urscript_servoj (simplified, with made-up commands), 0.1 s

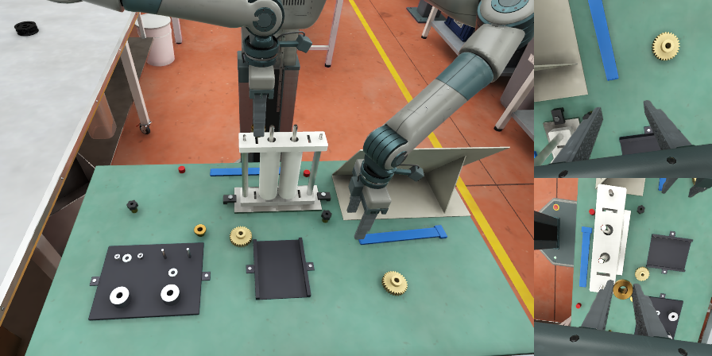R joints 100 26 -102 119 -86 80 2, 492 -70 1099, -1 -1 -100, 100 -1 -1, 32. L joints 90 27 -124 90 -90 55 -27, 624 179 887, 0 0 -100, 100 0 0, 72. Torso joints 843. Base. Camera 1111 -111 1602, -67 7 -74, 7 100 4
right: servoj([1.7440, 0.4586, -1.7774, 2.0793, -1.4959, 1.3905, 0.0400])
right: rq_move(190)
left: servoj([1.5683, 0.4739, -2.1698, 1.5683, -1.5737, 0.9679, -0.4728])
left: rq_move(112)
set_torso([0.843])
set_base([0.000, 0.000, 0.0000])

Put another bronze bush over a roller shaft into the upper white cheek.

right: servoj([1.7488, 0.3309, -1.7501, 2.0875, -1.4797, 1.3858, 0.1740])
right: rq_move(210)
left: servoj([1.5700, 0.4743, -2.1699, 1.5706, -1.5745, 0.9683, -0.4706])
set_base([0.000, 0.000, -0.0003])
